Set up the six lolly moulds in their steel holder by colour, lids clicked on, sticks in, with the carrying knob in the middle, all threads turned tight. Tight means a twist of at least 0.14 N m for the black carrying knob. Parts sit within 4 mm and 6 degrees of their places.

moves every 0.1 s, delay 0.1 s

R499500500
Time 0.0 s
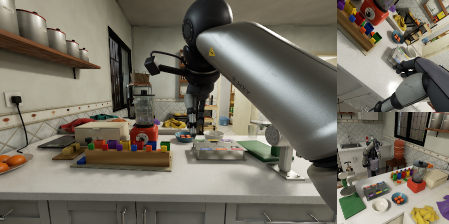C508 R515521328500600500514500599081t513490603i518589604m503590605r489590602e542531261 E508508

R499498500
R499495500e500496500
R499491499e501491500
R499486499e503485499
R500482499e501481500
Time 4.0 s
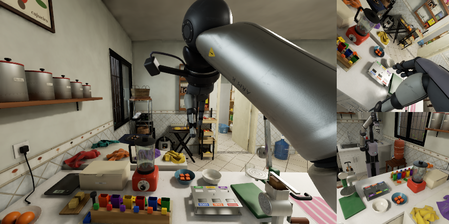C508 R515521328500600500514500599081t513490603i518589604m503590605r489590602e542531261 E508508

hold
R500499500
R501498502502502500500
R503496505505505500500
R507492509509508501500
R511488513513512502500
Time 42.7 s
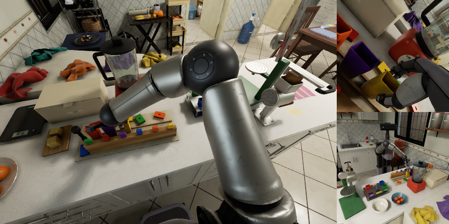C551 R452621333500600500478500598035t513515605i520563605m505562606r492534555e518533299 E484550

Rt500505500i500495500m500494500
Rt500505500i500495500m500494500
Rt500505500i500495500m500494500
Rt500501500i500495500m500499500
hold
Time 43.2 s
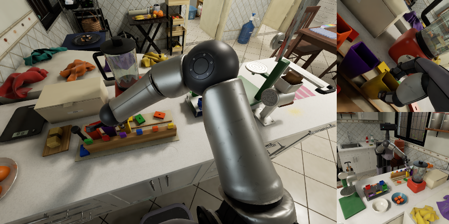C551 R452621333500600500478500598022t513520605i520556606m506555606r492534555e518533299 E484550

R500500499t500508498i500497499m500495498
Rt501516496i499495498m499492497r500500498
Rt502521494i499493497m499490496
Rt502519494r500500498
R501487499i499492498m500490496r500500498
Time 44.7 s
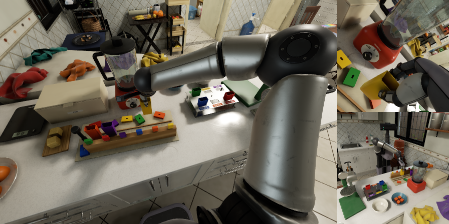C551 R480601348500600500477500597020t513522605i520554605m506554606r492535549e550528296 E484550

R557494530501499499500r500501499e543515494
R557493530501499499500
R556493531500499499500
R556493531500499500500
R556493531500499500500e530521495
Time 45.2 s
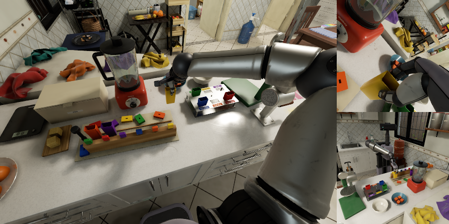C551 R506598362500600500475500597020t513522605i520554605m506554606r492536547e569534293 E484550

R556493530e527522496
R556493530500499499500
R556493530500498499500
R556493531
R556494531
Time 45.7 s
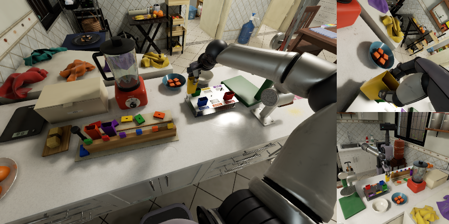C551 R532596376500600500473500596020t513522605i520554605m506554606r492536547e580543292 E484550

R556497530501499500500
R549510526
R535531519501499499500
R520537511e502521508
R508526504e502514504
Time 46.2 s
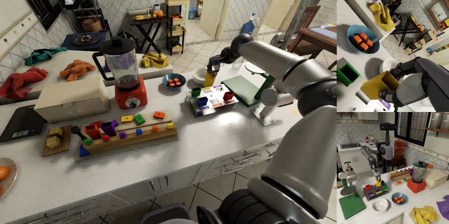C551 R555599389499600500472500596020t513522605i520554605m506554606r492536547e581551295 E484550

hold
hold
hold
hold
hold
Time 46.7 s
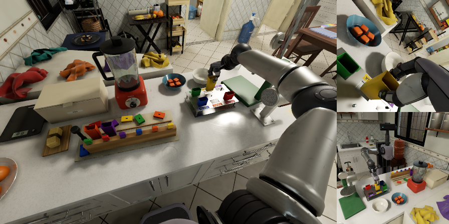C551 R557605390500600500471500596020t513522605i520554605m506554606r492536547e581554296 E484550

hold
R498498499
hold
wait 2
R499508500500498500500
R499519501500496500500
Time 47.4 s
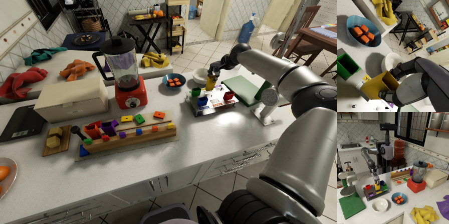C551 R557606390500600500471500596020t513522605i520554605m506554606r492536547e581554296 E484550

R499530501
R499535500
R499532499
R499525499
R499514499
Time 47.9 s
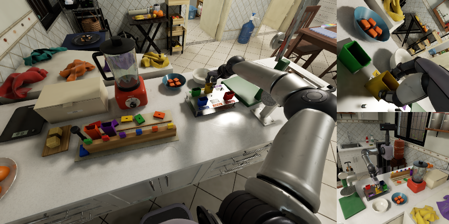C551 R557620391500600500468500595020t513522605i520554605m506554606r492536547e581559298 E484550

hold
hold
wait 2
R499498499t500514496i499493498m499493497
R499496499t500505499i500498499m500497499
R499494499t500499500i500501500m500501500
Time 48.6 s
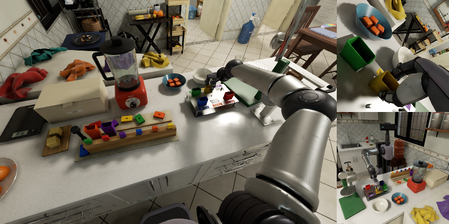C551 R557621391500600500468500595020t513522605i520554605m506554606r492536547e581559299 E484550

R499489499t500498500i500502500m500502500
R497472498t500497500i500504500m500503500
R493453496t500496500i500505500m500504500
R483443491500500500500t500490500i500511500m500512500r500499503e502480491
R472445484t500492500r500498505
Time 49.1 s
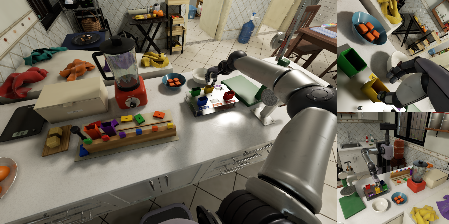C551 R555610390500600500468500595029t513517605i520559605m506558606r492536547e581556297 E484550

R460458478500501500500t500495500m500508499r500498506
R451471474r500499505
R445485471499501500500
R442493469499501500500r500500502e490480496
R441500469e487482499
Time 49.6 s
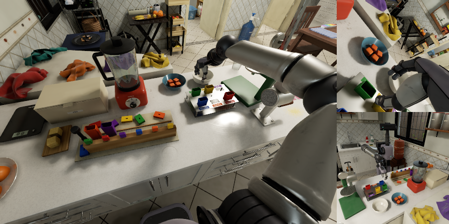C551 R533595379500600500469500595044t513511605i520567605m506568605r492534555e579544293 E484550

R441503469500502500500e483481501
R441505469e478480503
R441505469e473480504
R441505469500501501500e469481505
R441505469e465481505
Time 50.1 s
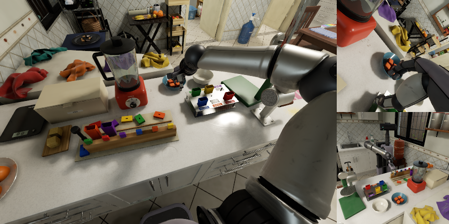C551 R510597367500600500471500596044t513511605i520567605m506568605r492534555e571536294 E484550

R441505469500502501500e462483505
R441506469e458485505
R441506469499502500500e456487505
R442506469e454489504
R442505469500501500500e452491502
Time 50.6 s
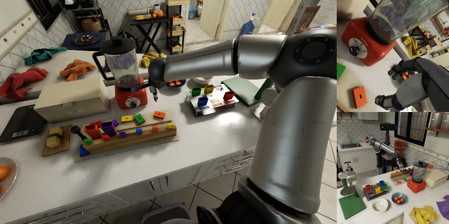C551 R483600353500600500474500596044t513511605i520567605m506568605r492534555e554529296 E484550

R441505469500501500500e451494500
R441505469e450498498
R441505469500501501500e450501497
R442506469500502501500e449504495
R442507470e449506493
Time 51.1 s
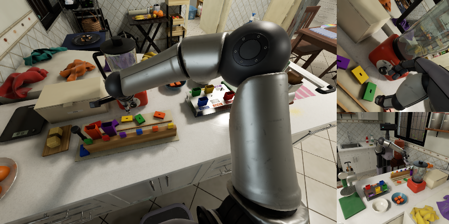C551 R457602340500600499475501597044t513511605i520567605m506568605r492534555e531526296 E484550

R444512470e449511493
R449517473500501500500e453515493
R466514481
hold
hold
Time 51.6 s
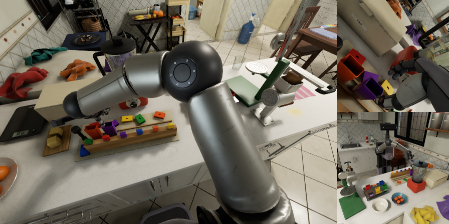C551 R436608329500600499477501597044t513511605i520567605m506568605r492534555e510531293 E484550

hold
hold
hold
R500500500
R501500500
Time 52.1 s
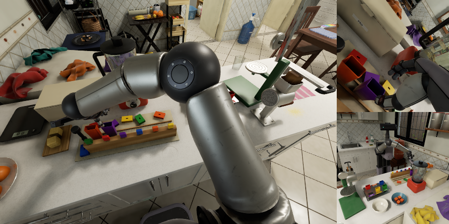C551 R436608329500600499477501597044t513511605i520567605m506568605r492534555e509531293 E484550

hold
hold
hold
R500518500
R499535500501500500500
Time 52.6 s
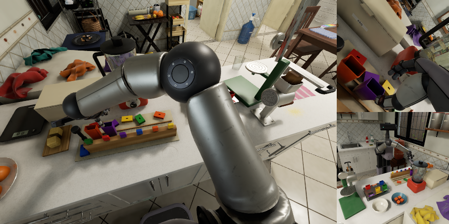C551 R436608329500600499477500597044t513511605i520567605m506568605r492534555e509531293 E484550

R499539500
R499528499
R500514499
hold
R501501499
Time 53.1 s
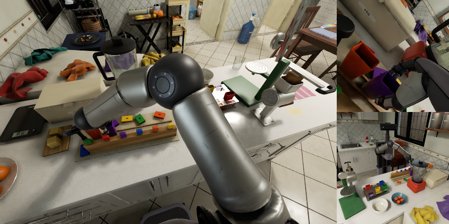C551 R436621329500600500477500597044t513511605i520567605m506568605r492534555e504536293 E484550

hold
hold
Rt500504500i500496500m500496500
Rt500505500i500495500m500495500
Rt500505500i500495500
Rt500505500i500495500m500495500
